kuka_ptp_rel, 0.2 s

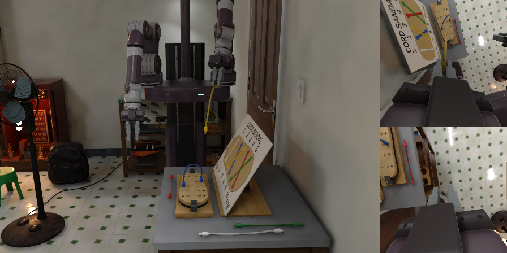R joints 15 -11 86 88 136 9 -150, 391 -250 976, 41 -1 -91, 0 -100 1, 24. L joints -8 1 -7 143 25 21 -43, 376 117 1203, 37 -21 -91, -49 -87 0, 12. Torso joints 840. Base. Camera 1830 -80 1433, -96 5 -27, 6 100 -1

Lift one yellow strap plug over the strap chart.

R: PTP_REL {A1 -0.25, A2 0.17, A3 0.00, A4 -0.28, A5 0.14, A6 -0.21, A7 0.08}
L: PTP_REL {A1 0.29, A2 0.26, A3 0.06, A4 -0.23, A5 0.43, A6 0.06, A7 -0.65}
L: GRIP(0.0)
SET_base({forward -6.5, left -30.7, turn_left 3.73})
